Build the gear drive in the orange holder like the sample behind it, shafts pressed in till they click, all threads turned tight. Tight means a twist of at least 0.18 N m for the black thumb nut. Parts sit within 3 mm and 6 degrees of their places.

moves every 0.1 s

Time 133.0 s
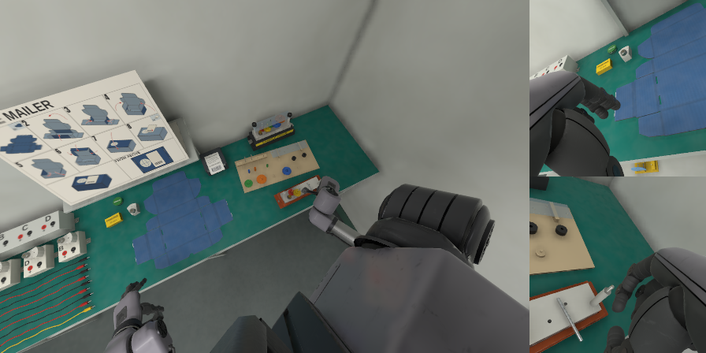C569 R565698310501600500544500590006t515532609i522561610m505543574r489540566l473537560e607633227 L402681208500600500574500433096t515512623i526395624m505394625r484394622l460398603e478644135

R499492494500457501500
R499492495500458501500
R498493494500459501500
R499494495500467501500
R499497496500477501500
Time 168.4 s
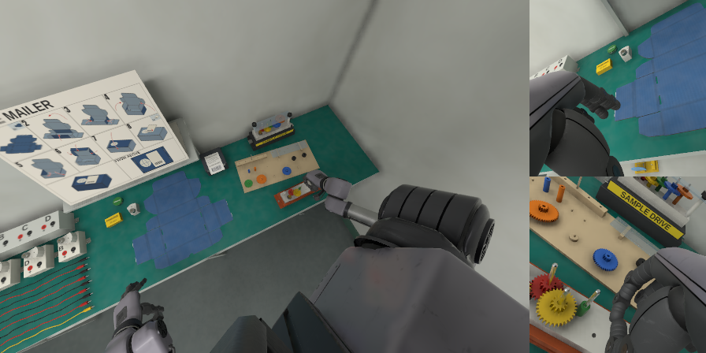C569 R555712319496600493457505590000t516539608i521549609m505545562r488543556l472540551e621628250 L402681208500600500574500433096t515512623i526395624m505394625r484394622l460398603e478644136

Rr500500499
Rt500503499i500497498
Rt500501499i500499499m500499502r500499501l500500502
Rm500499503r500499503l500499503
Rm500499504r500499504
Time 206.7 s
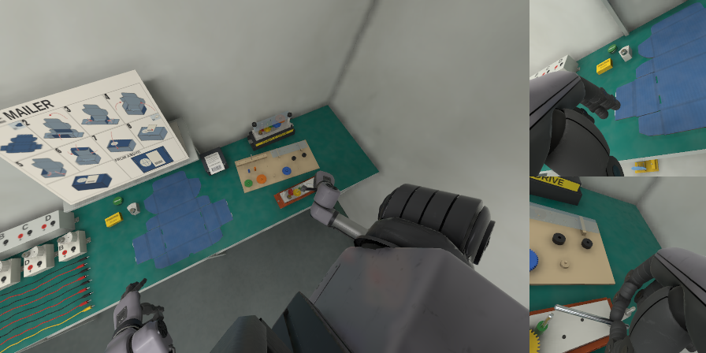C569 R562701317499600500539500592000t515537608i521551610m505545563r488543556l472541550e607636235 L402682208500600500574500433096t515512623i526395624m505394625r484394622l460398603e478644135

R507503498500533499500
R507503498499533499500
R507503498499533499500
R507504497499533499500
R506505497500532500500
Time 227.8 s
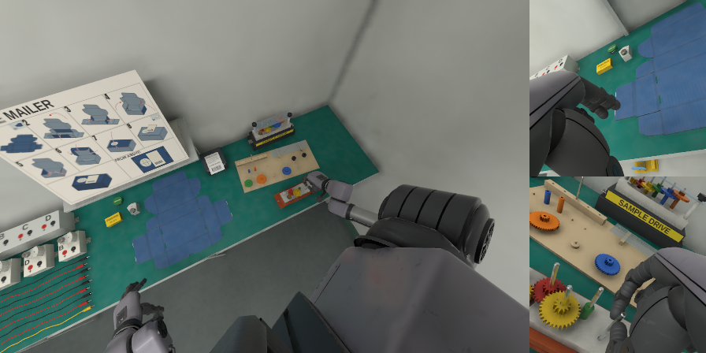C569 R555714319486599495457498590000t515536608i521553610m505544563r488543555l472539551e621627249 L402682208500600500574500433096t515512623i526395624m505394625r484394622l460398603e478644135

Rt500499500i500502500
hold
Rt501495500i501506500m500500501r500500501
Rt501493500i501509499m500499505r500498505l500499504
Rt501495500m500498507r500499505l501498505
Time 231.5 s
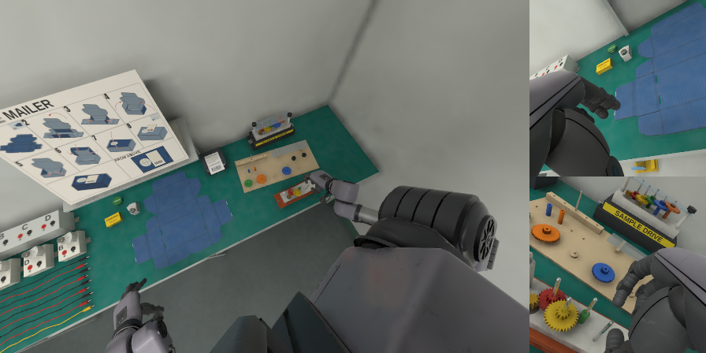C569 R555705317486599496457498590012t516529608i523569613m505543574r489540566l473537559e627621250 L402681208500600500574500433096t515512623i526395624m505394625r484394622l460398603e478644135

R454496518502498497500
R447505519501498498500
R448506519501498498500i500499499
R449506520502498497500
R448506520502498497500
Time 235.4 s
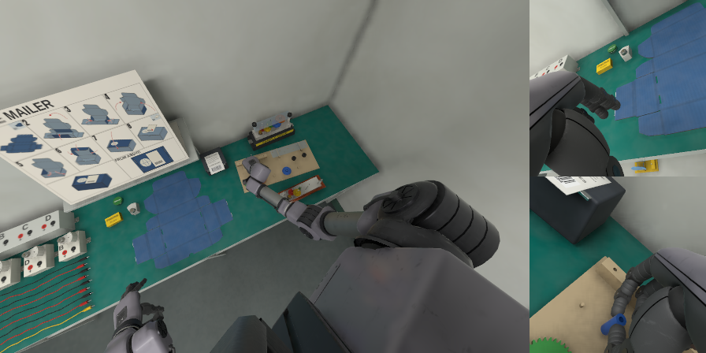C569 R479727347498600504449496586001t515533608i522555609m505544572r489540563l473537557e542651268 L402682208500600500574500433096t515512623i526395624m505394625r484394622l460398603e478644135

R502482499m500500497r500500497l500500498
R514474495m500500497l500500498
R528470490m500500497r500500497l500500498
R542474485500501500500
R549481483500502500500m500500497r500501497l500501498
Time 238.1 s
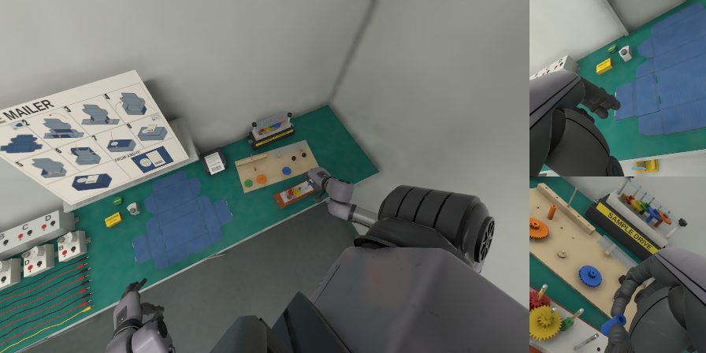C569 R555701320498600504456495590001t515534608i522555609m505545563r488543555l472539551e624624247 L402682208500600500574500433096t515512623i526395624m505394625r484394622l460398603e478644135

R501506499501500502500
R501506499
R500506499501501501500
R499506500
R500506500500500501500
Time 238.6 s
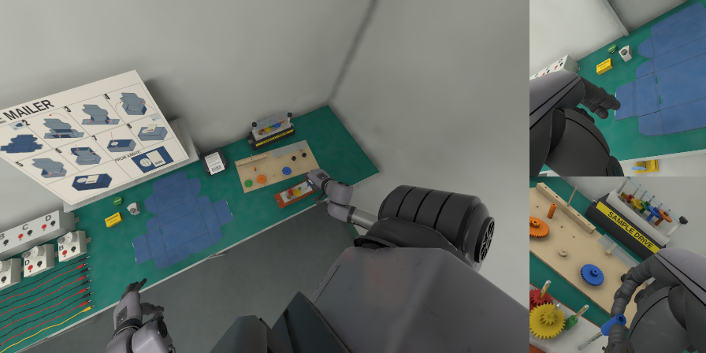C569 R555704320496600506457493590001t515534608i522555609m505545563r488543555l472539551e623625246 L402682208500600500574500433096t515512623i526395624m505394625r484394622l460398603e478644135

R501506500
R501506500
R500500500
hold
hold
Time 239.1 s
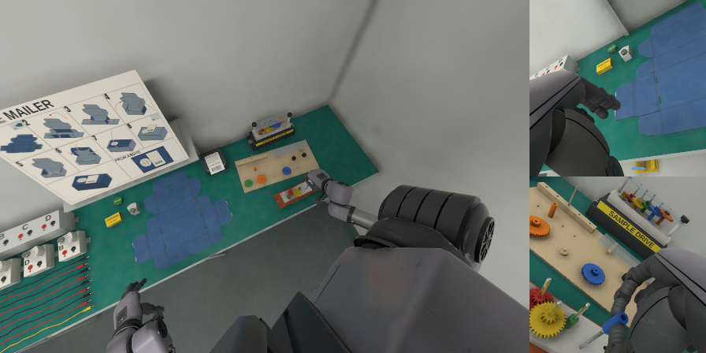C569 R555705320496600506457493590001t515534608i522555609m505545563r488543555l472539551e623626246 L402682208500600500574500433096t515512623i526395624m505394625r484394622l460398603e478644135

hold
hold
hold
R500498499
R500496498
hold
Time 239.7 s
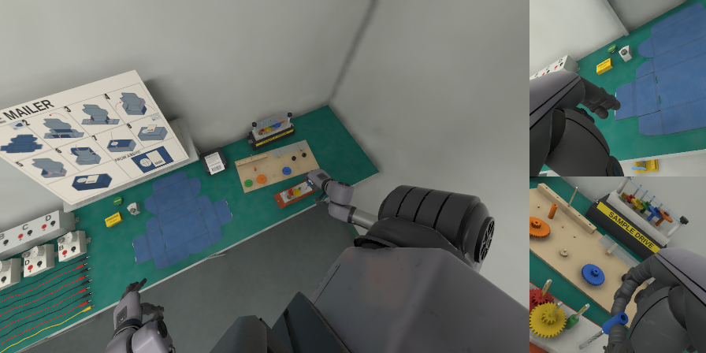C569 R555704320496600505457493590001t515534608i522555609m505545563r488543555l472539551e623625246 L402682208500600500574500433096t515512623i526395624m505394625r484394622l460398603e478644135

hold
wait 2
R500502500
R500504500
R500506500
R500505500
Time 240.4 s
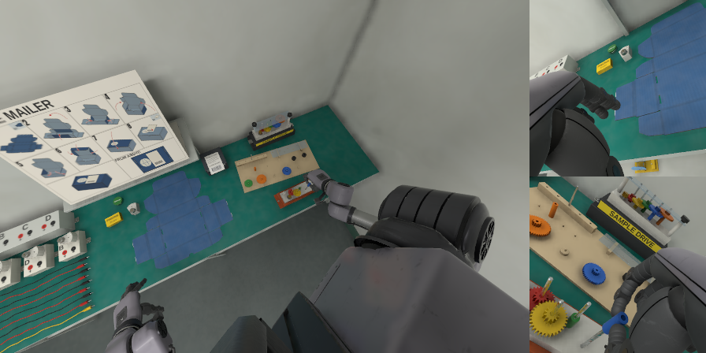C569 R555706320496600505457493590001t515534608i522555609m505545563r488543555l472539551e623626245 L402682208500600500574500433096t515512623i526395624m505394625r484394622l460398603e478644135

hold
hold
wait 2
R500508500
R500517500
R499526500
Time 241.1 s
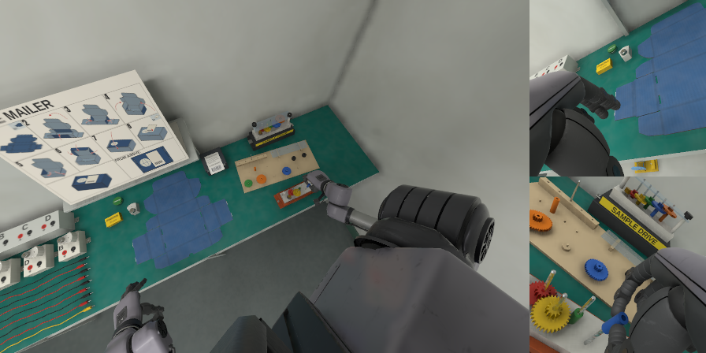C569 R555708320496600505457493590001t515534608i522555609m505545563r488543555l472539551e620628244 L402682208500600500574500433096t515512623i526395624m505394625r484394622l460398603e478644135

R500528500t501503500i500496498l500501500
R500525500t500501500i500499499
R500517500t500500499i500501500l500499500
R500509500t500499499l500499500
Ri500501500
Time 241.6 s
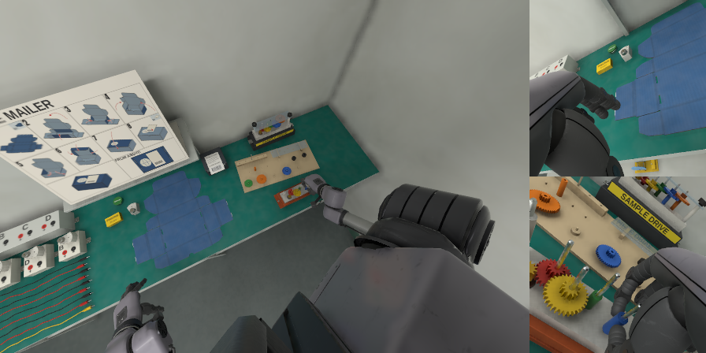C569 R555720319496600505457493590003t515533608i522556610m505545563r488543555l472539551e614633243 L402682208500600500574500433096t515512623i526395624m505394625r484394622l460398603e478644135

Rt500499500i500501500
R500500500t500497500i500503500
Rt501494501i501508500m500499503r500499503l500499502
R500496500t501496501m500499507r500499505l500499505
R500490500m500498507r500499505l500498505
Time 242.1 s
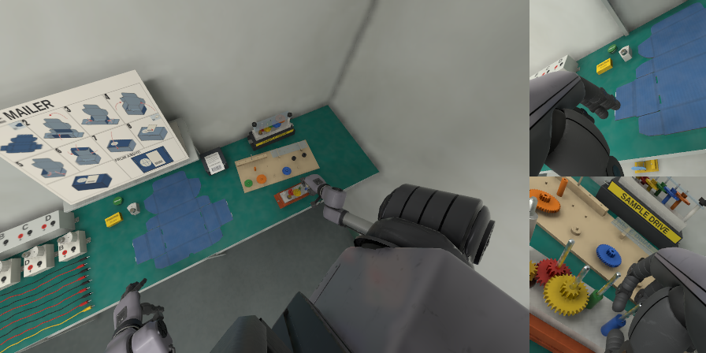C569 R555720319496600505457493590011t516528608i522563610m505544566r488543558l473538553e615633243 L402682208500600500574500433096t515512623i526395624m505394625r484394622l460398603e478644135

R500479501t500501500i500501500m500500506r500499505l500499505
R501466500m500500505r500499505l500500504
R495458501r500498504
R486459502r500499503
R473468503
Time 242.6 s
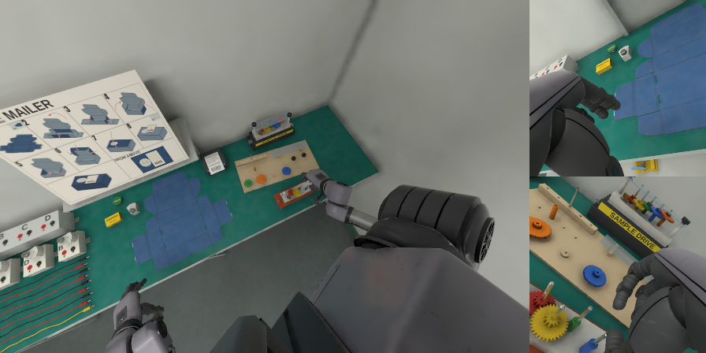C569 R553703320496600505457493590010t516528608i522564610m505543574r489540565l473538559e621627245 L402682208500600500574500433096t515512623i526395624m505394625r484394622l460398603e478644135

R463479504
R463487504
R472493503
R484495502
R494498501
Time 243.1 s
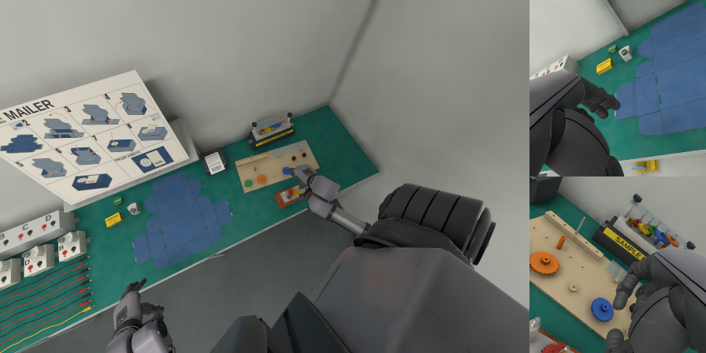C569 R538696322496600505457493590010t516528608i522564610m505543574r489541566l473538559e608637240 L402681208500600500574500433096t515512623i526395624m505394625r484394622l460398603e478644135

hold
hold
Rt500500501i500502502m500500501
Rt499494508i501510510m500501512
Rt499482515i502525516m500510532
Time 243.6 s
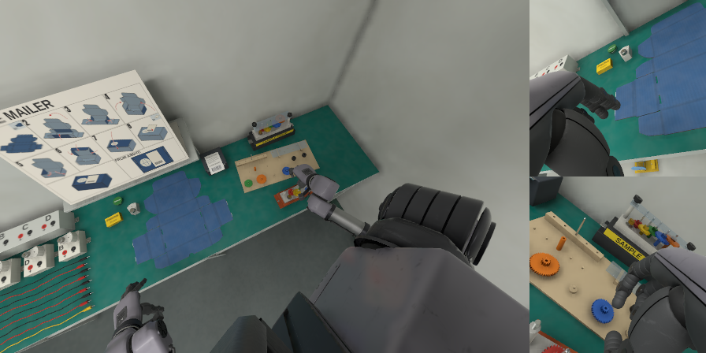C569 R538696322496600505457493590017t515525613i523571617m505543581r489541566l473538559e607637240 L402682208500600500574500433096t515512623i526395624m505394625r484394622l460398603e478644135

Rt500469515i503534512m500538547
Rt501469507i503529504m500560537
Rt501478500i501514499m500545519
Rt500488498i501506499m500526502
Rm500511499
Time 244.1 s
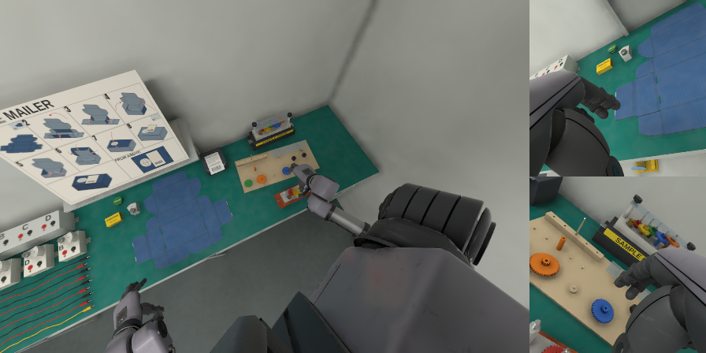C569 R538696322496600505457493590096t515489623i526605624m505601626r489541566l473538559e607637240 L402682208500600500574500433096t515512623i526395624m505394625r484394622l460398603e478644135

hold
Rt500499500
hold
R495501501500499500500t500509501i500497500m500496500
R487503502500497499500t500512501i499493500m500492500
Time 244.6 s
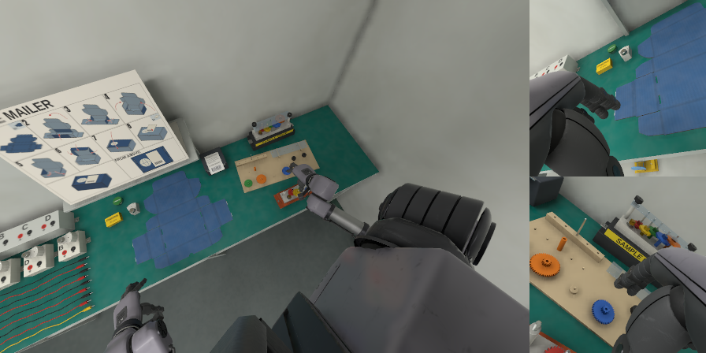C569 R537696322496600505456493590096t515489623i526603625m505605625r489541566l473538559e607638240 L402682208500600500574500433096t515512623i526395624m505394625r484394622l460398603e478644135

R474506503499495499500t500511501i499491500m500489500
R461510505499492499500t500509500i499492499m500489500
R452512506499490499500t500509500i499493499m500489500
R446513507499488498500t500511500i499492500m500489500
R446513507498488498500t500506500i500495500m500495500
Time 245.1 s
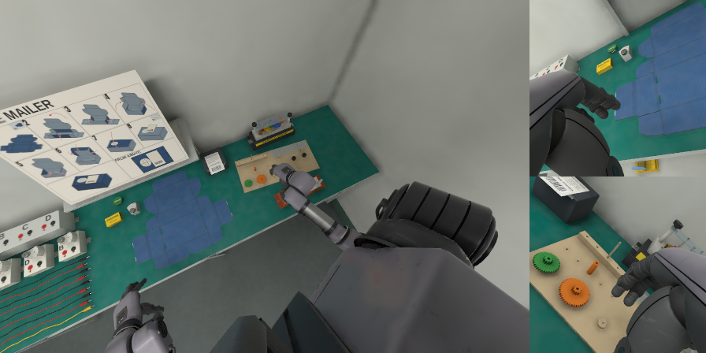C569 R514702324498600503442496581064t515508624i524587625m505586625r489541566l473538559e584648241 L402682208500600500574500433096t515512623i526395624m505394625r484394622l460398603e478644135

R446513507498488499500t500505500i499495500m500495500
R447513506498488499500t499500500i500499500m500499500
R448514506498486498500t500505500i500498500m500497500r500500499l500500499
R450518506499488499500t500501500m500499500r500499500l500499500
R454523506t500502500
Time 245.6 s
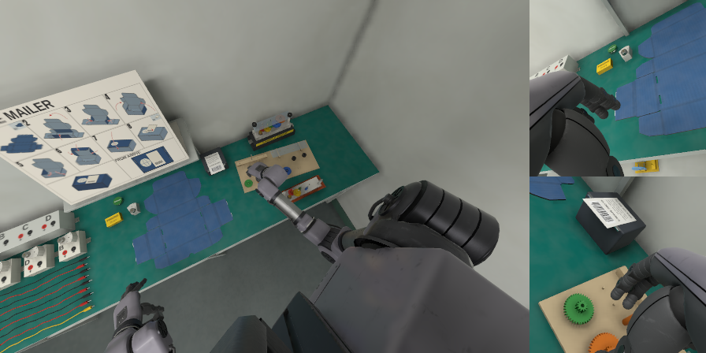C569 R488710328500600500426500567056t515512624i524584625m505583625r489540566l473537559e559653249 L402682208500600500574500433096t515512623i526395624m505394625r484394622l460398603e478644135

R463524504500498500500t500505500i500496500m500496500r500500499l500500499
R474521503t500499500i500499500m500499500r500500501l500501500
R486514502i500499500m500499500r500500501
R495507500t500497500r500500501l500500501
hold
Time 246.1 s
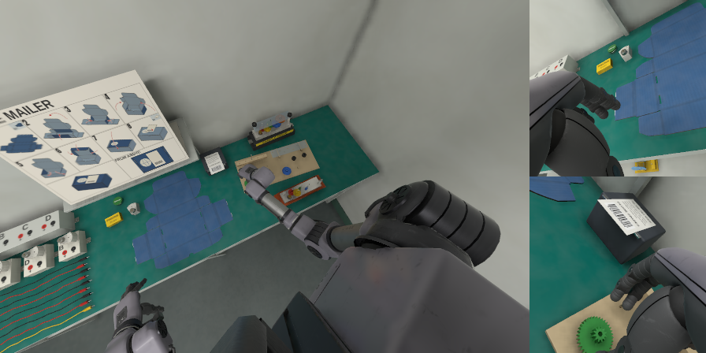C569 R478718329500600500425500567055t515512624i524582625m505582625r489540566l473538559e548652253 L402682208500600500574500433096t515512623i526395624m505394625r484394622l460398603e478644135

hold
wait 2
R500505500
R500511500
R500516500
R501518500t500502500i500498500m500498500
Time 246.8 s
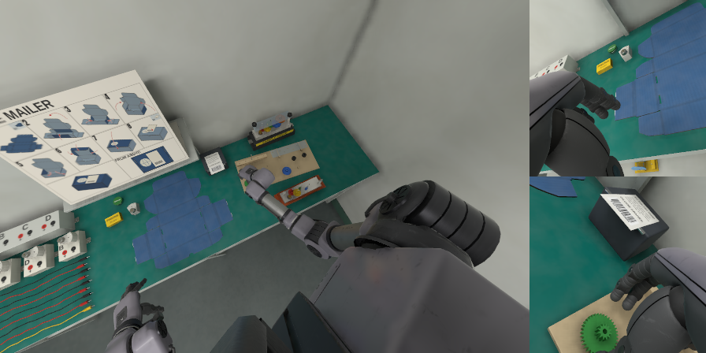C569 R478722329500600500425500567055t515512624i524582625m505582625r489540566l473538559e547652254 L402682208500600500574500433096t515512623i526395624m505394625r484394622l460398603e478644135

R501517499t500505500i500495500m500495500
R500513499t500505500
R500508500t500505500i500495500m500495500
Rt500504500i500495500m500495500
R500500500t500504500i500495500m500495500
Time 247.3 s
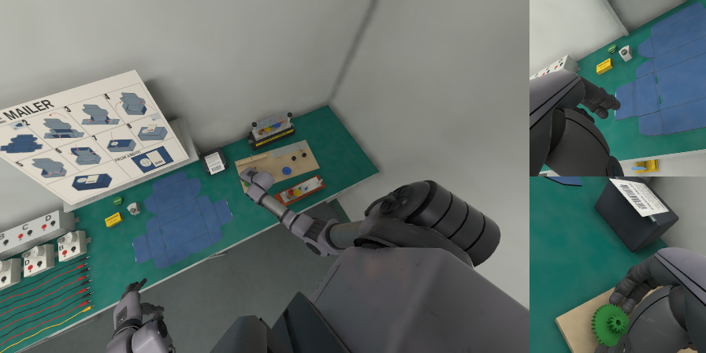C569 R478727328500600500425500567044t515517624i523577625m505576625r489540566l473538559e547652256 L402682208500600500574500433096t515512623i526395624m505394625r484394622l460398603e478644135

Rt500504500i500495500m500495500
Rt500499500i500495500m500499500
Rt500502500i500499500m500499500
Rt501509499i500498500m500497499r500500498l500500499
Rt501516497i500496499m500494498r500500497l500500497
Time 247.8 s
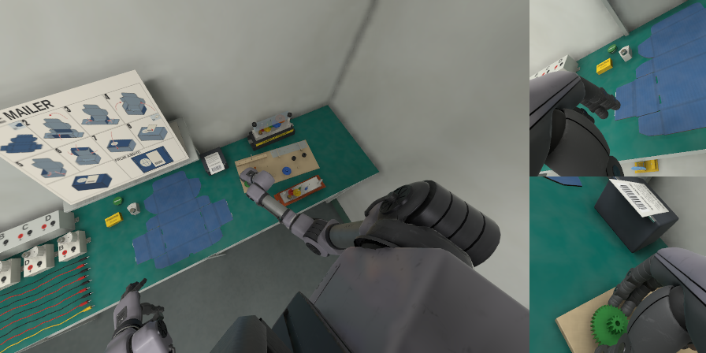C569 R478727328500600500425500567039t515518625i523572626m505572625r489540566l473538559e547652256 L402682208500600500574500433096t515512623i526395624m505394625r484394622l460398603e478644135

R500499500t501515497i500494499m500493498r500500497
R500491500t501515497i499491498m500491498r500500497
R502482500500501500500r500500497l500500498
R516476498500502500500r500500497l500500498
R532474495500504500500r500500497l500500498
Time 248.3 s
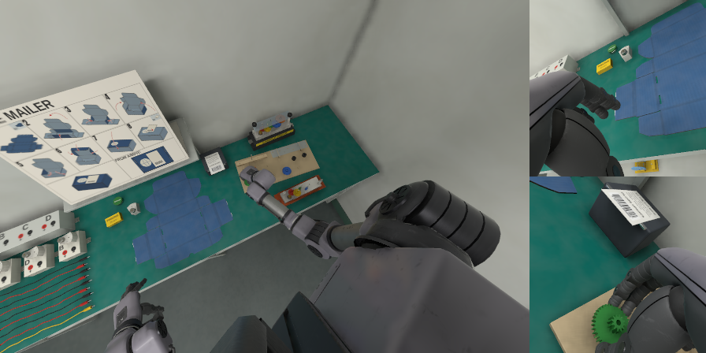C569 R479722328500600500426500567037t515520624i523572625m505572626r489540561l473538556e549652253 L402682208500600500574500433096t515512623i526395624m505394625r484394622l460398603e478644135

R547476493500505500500r500501497l500500498
R552480493500506500500
R554482494499507500500r500501498l500501498
R553483493499507499500
R554483493500507499500
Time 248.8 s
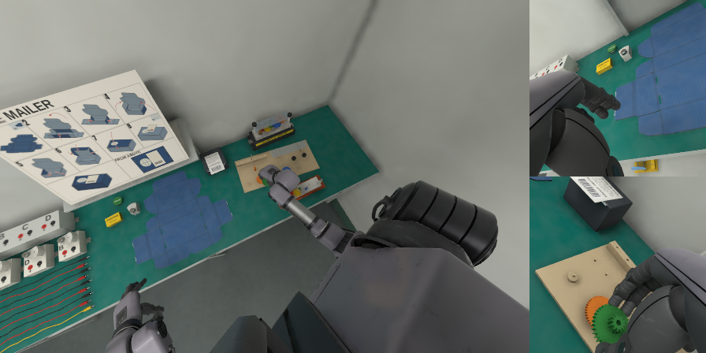C569 R506710325500600500434500575037t515520624i523572625m505572626r488541557l473538553e573652245 L402682208500600500574500433096t515512623i526395624m505394625r484394622l460398603e478644135

R554484493500507500500r500501499l500501499
R554485493500507500500
R554486493500507500500
R553490493500505499500r500501499l500501499
R552494493
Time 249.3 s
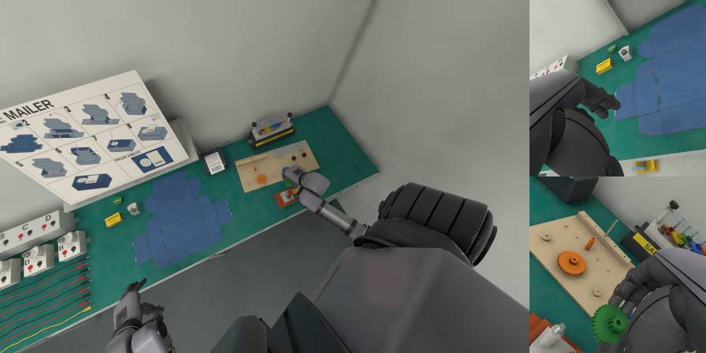C569 R533703321500600500443500582037t515520624i523572625m505572626r488542556l472540551e603641243 L402681208500600500574500433096t515512623i526395624m505394625r484394622l460398603e478644135

R541498494
R528501496
R513502498
R505501499
hold
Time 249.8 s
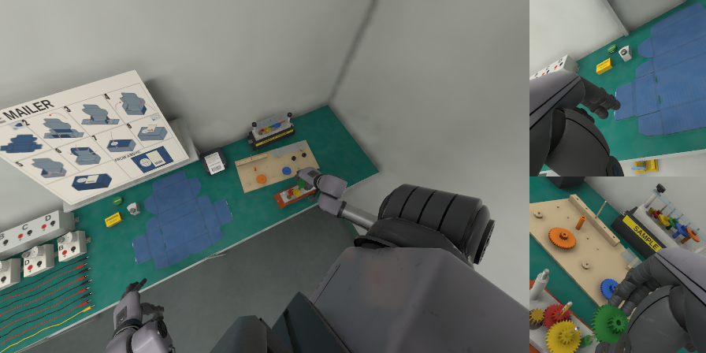C569 R546702319500600500444500583037t515520624i523572625m505572626r488543555l472540551e618631247 L402682208500600500574500433096t515512623i526395624m505394625r484394622l460398603e478644135

R500500500
hold
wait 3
R500501500
R500503500
R500505501499500501500
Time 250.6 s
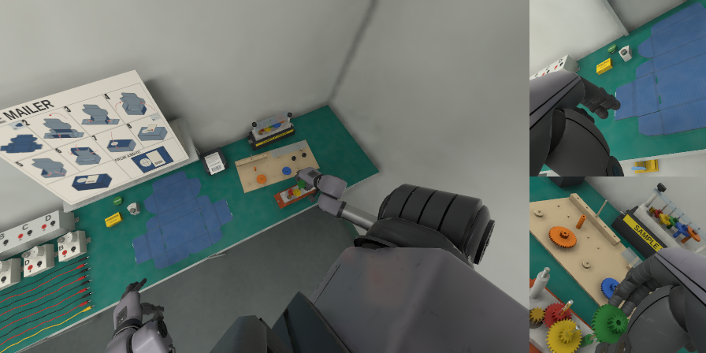C569 R546703319501600500444500583037t515520624i523572625m505572626r488543555l472540551e617631247 L402682208500600500574500433096t515512623i526395624m505394625r484394622l460398603e478644135

R500506501
R500506501
R500506500
R500506500
R500506500
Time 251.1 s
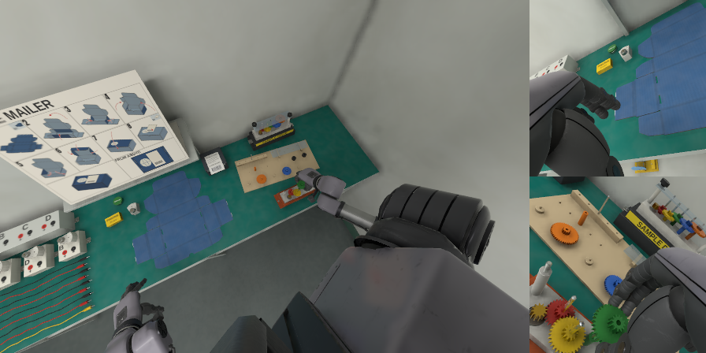C569 R546706320500600499444501583037t515520624i523572625m505572626r488543555l472540551e616632247 L402682208500600500574500433096t515512623i526395624m505394625r484394622l460398603e478644135

R500506500
R500506499
R500500500i500494499m500492497
R500497500t501511498i500495499m500494498
Rt500506499i500496500m500496500
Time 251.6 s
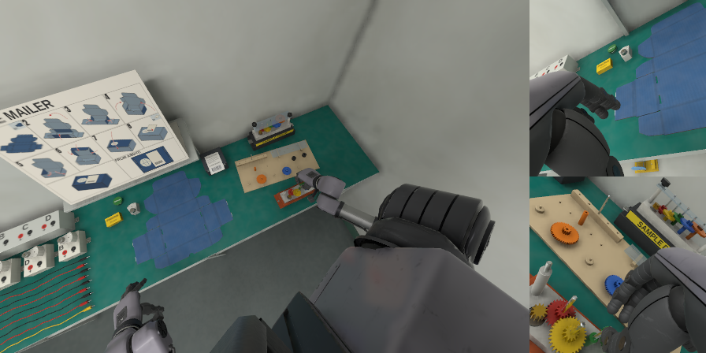C569 R546707320500600499444501583013t516535622i522564624m505562623r488543555l472540551e616632247 L402682208500600500574500433096t515512623i526395624m505394625r484394622l460398603e478644135

Rm500497500
Rt500504500i500496500m500497500
Rt500504499i500496499m500497499
Rt500502500i500497500m500497500
Rt499497501i500500501m500500501r500499502l500500501
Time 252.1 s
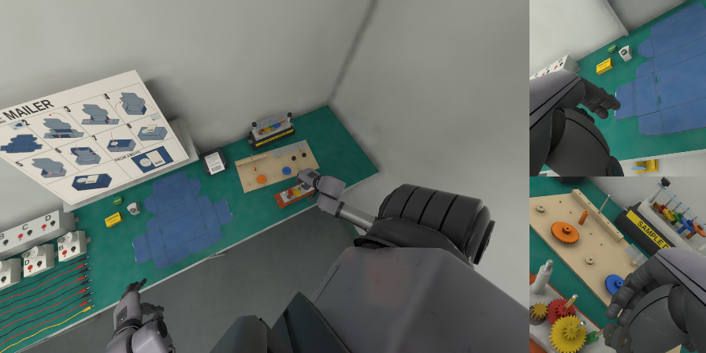C569 R546707319500600499444501583004t516539621i521558624m505558623r488543555l472540551e616632247 L402682208500600500574500433096t515512623i526395624m505394625r484394622l460398603e478644135

R500497500i500501501r500499503l500499502
R500496499t500498501i500500501m500500501r500499503l500499503
R500497499t500501500i500499499m500499500r500499502
Rt500503500i500498500m500498500
Rt499496502i500500501m500501501r500498507l500498506
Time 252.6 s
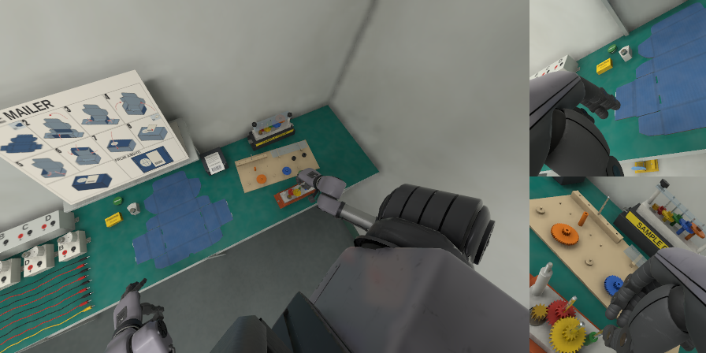C569 R546706319500600499444501583005t515538622i521558624m505557624r488541559l473539554e617632247 L402682208500600500574500433096t515512623i526395624m505394625r484394622l460398603e478644135

Rt499499502i500499501m500498501r500499507
Rt500500501i500497500m500497501
R500502500t500504501i500495500
R500504500t500504500i500496500m500496500
R500506500t500504500i500496500m500495500
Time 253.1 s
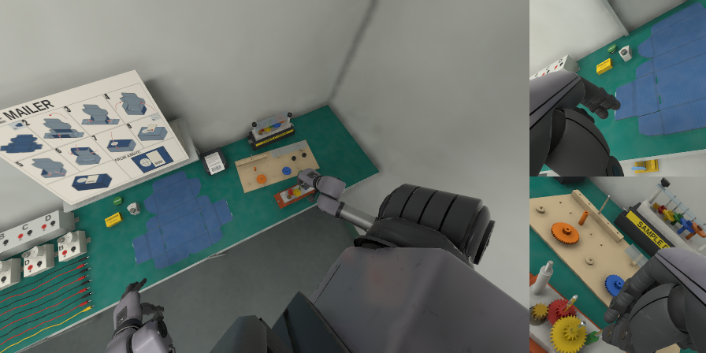C569 R546707319500600499444501583000t515538625i521554625m505554625r489540566l473537560e616632246 L402682208500600500574500433096t515512623i526395624m505394625r484394622l460398603e478644135

R500506500t500502499i500499500m500499500
Rt501507498i500498499m500499499r500500499l500500499
Rt501509497i500497498m500499498r500500497l500500497
Rt501511496i500495498m500497498
Rt501511497r500500497l500500497
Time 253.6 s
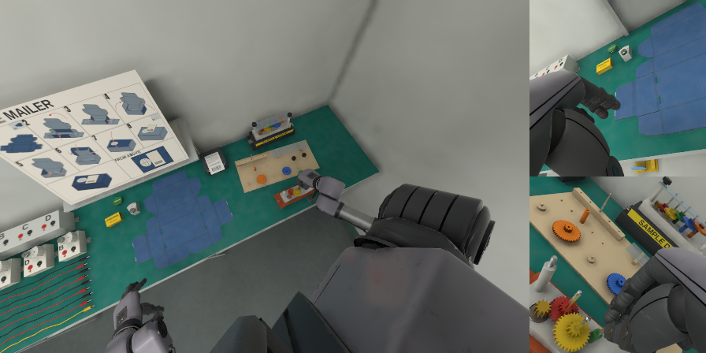C569 R546708319500600499444501583000t514541623i521553625m505551623r489540563l473537557e615633246 L402682208500600500574500433096t515512623i526395624m505394625r484394622l460398603e478644135

Rt502511496i500494498m500497499r500500497l500500498
R500506501t502511496l500500498
R500515501t502511496i500494498r500500497l500500498
R499521500t501503499i500501500m500503501r500500499l500500499
R499520501t501487502i501510501m500513502r500500503l500500502
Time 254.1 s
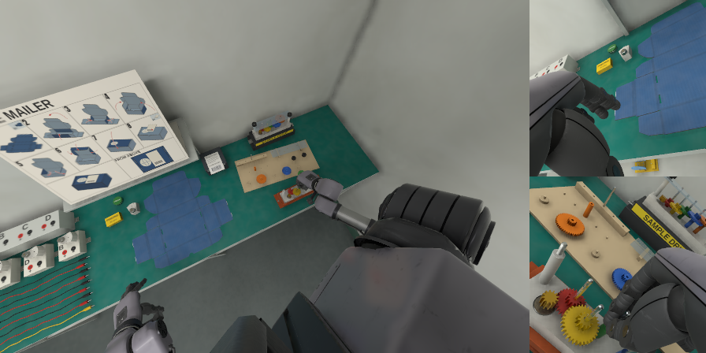C568 R544716316500600499444501583000t515544623i521550624m505550623r489540560l473537554e610637242 L399684205500600500574500433096t515512623i526395624m505394625r484394622l460398603e475646132

R499514502t501474503i503527502m500524503r500500506l500500504
Rt501475502m500528502r500500506l500500505
Rt500478500i502518501
Rt499489499i501509499m500510500
hold
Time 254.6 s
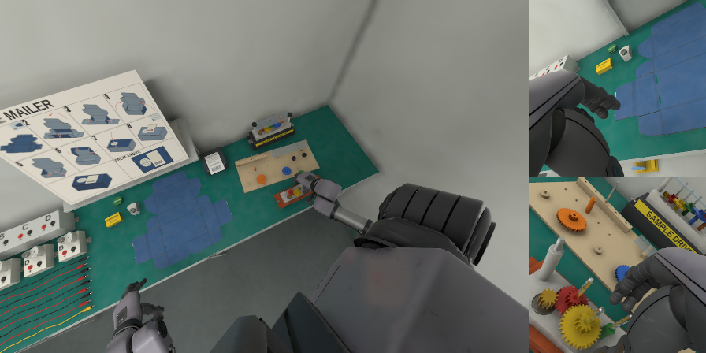C569 R546716319500600499444501583049t515514625i523578626m505579625r489540566l473537559e611636245 L402682208500600500574500433096t515512623i526395624m505394625r484394622l460398603e478644135

hold
R500492499i500501500
R500481500
R500466501
R499458505500501500500t500499500i500501500m500502500
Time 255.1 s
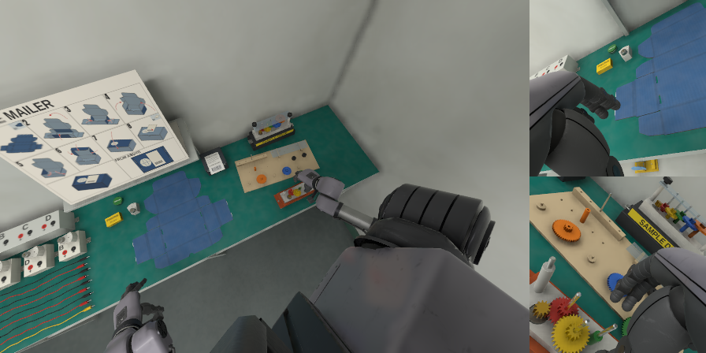C569 R546706319500600499444501583053t515513624i524581625m505580625r489540566l473537559e615633246 L402682208500600500574500433096t515512623i526395624m505394625r484394622l460398603e478644135

R491474518500506500500t500497500i500504500m500504500
R483497533500512500500
R476515542500516500500
R476521543501516499500
R479526541501512499500
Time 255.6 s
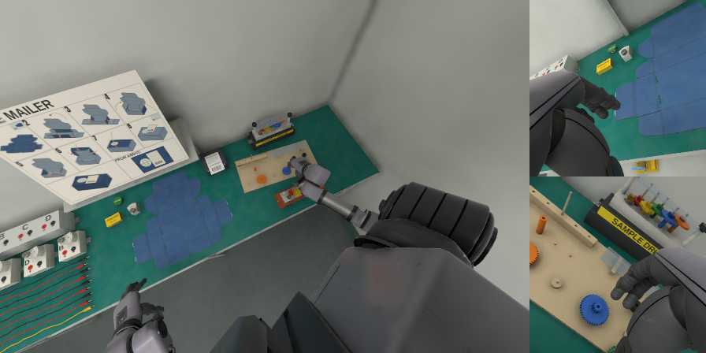C569 R537708337500600499463501593059t515510624i524584625m505584625r489540566l473537559e603642255 L402682208500600500574500433096t515512623i526395624m505394625r484394622l460398603e478644135

R480529537501507500500
R485525528
R491519518
R497511508
hold
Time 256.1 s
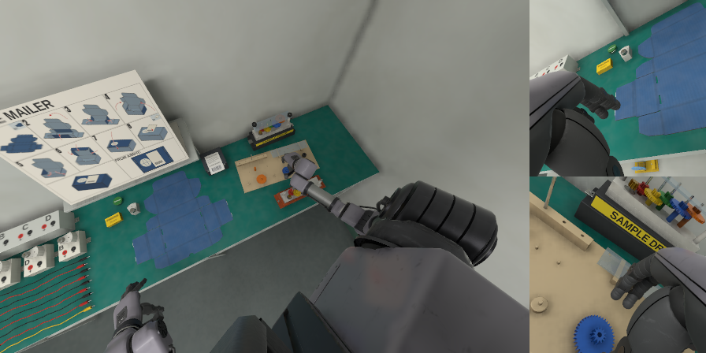C569 R531718348500600500467500594059t515510624i524584625m505584625r489540566l473537559e589648263 L402682208500600500574500433096t515512623i526395624m505394625r484394622l460398603e478644135

R500500500
hold
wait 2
R500505499
R500511499
R500516499
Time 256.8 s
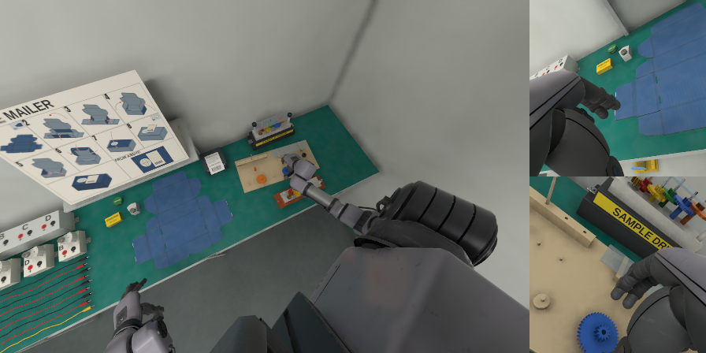C569 R531721347500600500467500594059t515510624i524584625m505584625r489540566l473537559e588649263 L402682208500600500574500433096t515512623i526395624m505394625r484394622l460398603e478644135

R500518499t500503500i500498500m500498500
R500517499t500506500i500495500m500495500
R500514499m500495500
R500508500t500505500i500495500m500495500
Rt500504500i500495500m500495500
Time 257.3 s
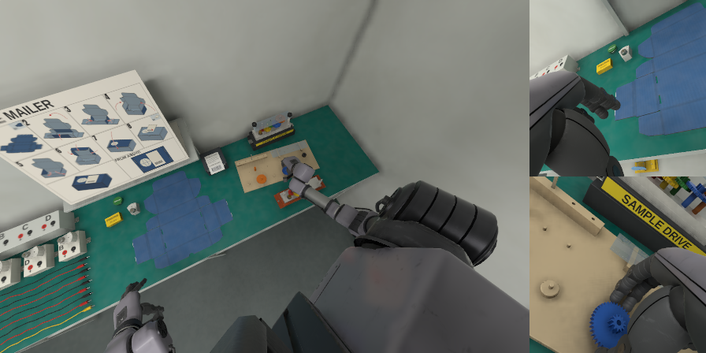C569 R531727347500600500467500594048t515516624i523579625m505578625r489540566l473537559e585650263 L402682208500600500574500433096t515512623i526395624m505394625r484394622l460398603e478644135

Rt500499500i500495500m500495500
Ri500495500m500495500
Ri500495500m500499500
Ri500495500m500501500
Rt501502500i500499500m500499500
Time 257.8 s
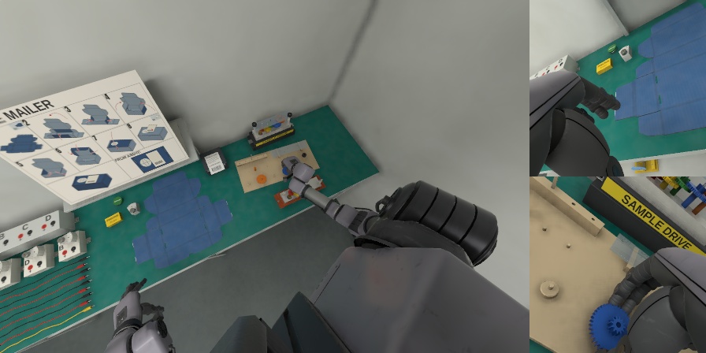C569 R531727347500600500467500594046t515514624i523573626m505575626r489540566l473537559e584650263 L402682208500600500574500433096t515512623i526395624m505394625r484394622l460398603e478644135

Rt501508499i500498499m500495499r500500499l500500499
Rt501514498i500495499m500493498r500500497l500500497
Rt501516498i499493499m500493498
Rm500493498r500500497
Ri499492499m500492498r500500497l500500498
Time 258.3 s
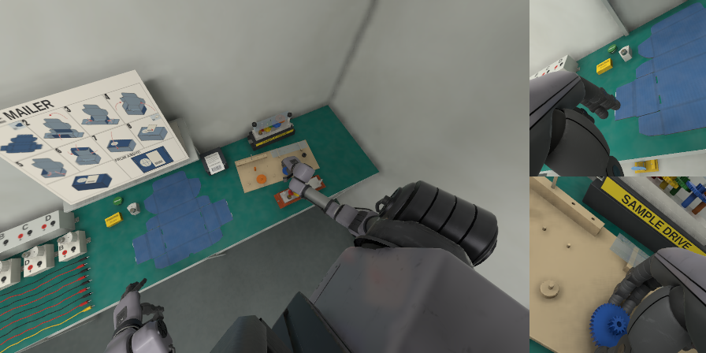C569 R531727347500600500467500594042t515516624i523573625m505573625r489540563l473537557e584650263 L402682208500600500574500433096t515512623i526395624m505394625r484394622l460398603e478644135

Rl500500498
Rr500500497l500500498
Rl500500498
R500499500t500510499i500495499m500494499r500501497l500501498
R500493500r500501497l500501498
R501484499l500501498
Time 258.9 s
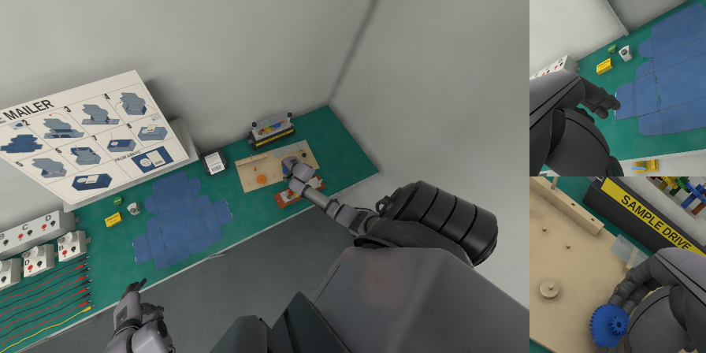C569 R531726347500600500467500594042t514516624i523572625m505573626r488541558l473538553e585650263 L402682208500600500574500433096t515512623i526395624m505394625r484394622l460398603e478644135

R506474492500502500500r500501498
R513466484500505500500
R520465475499508500500t501512498m500494498r500501499l500501499
R525468470499509500500t501514498i500494499m500493498
R527471467500510500500t501515498r500501500l500501499
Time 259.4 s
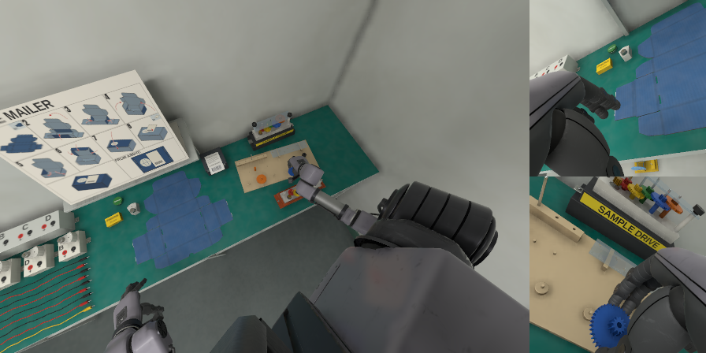C569 R538711338499600500476500597042t514516624i523572625m505573626r488542556l472539551e598645255 L402682208500600500574500433096t515512623i526395624m505394625r484394622l460398603e478644135

R528475465500510500500t501516498i500493499m500492498l500501500
R529482464500507500500
R529489464
R523496472t502515498
R515500482
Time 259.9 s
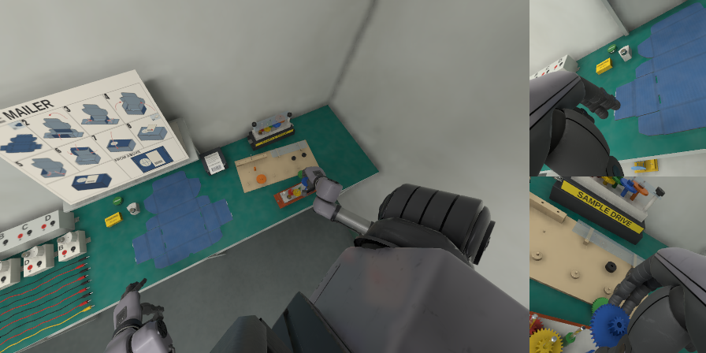C569 R552702321499600500486500599042t514516624i523572626m505573626r488543556l472540551e613633241 L402682208500600500574500433096t515512623i526395624m505394625r484394622l460398603e478644135

R507501491t502513498i500494499m500493498
Rt501510499i500495499m500494498
hold
hold
hold
hold
